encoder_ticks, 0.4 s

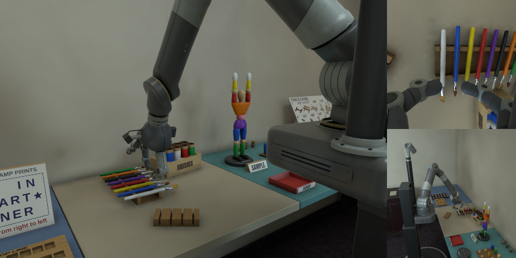R joints -70 39 -31 118 25 18 8, 488 328 96, 30 3 -95, 95 10 30, 31, tips 0 -28 162, 30 121 160, 0 26 165, -30 125 157. Torso joints 746. Base. Camera -312 593 403, 87 -45 -20, -46 -89 0
1256,2491,1691,3387,2331,2257,2144,31,0,-28,162,30,121,160,0,26,165,-30,125,157,746,0,0,2048

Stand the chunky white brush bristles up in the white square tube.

1256,2492,1691,3387,2331,2257,2144,152,0,-92,176,30,125,156,0,88,179,-30,125,157,746,0,0,2048
